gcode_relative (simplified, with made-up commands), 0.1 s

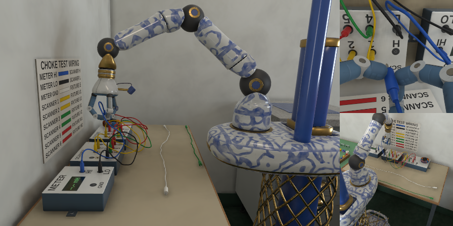R 609 66 986, 5 15 -99, 46 87 16, 6, tips 0 -20 131, 6 3 130, -6 3 130. Base. Camera 410 951 1210, -4 -98 -21, -100 3 3

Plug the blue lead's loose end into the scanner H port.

G91 G1 X11.6 Y7.8 Z-16.3 A0.5 B-0.4 C0.9 S0.0
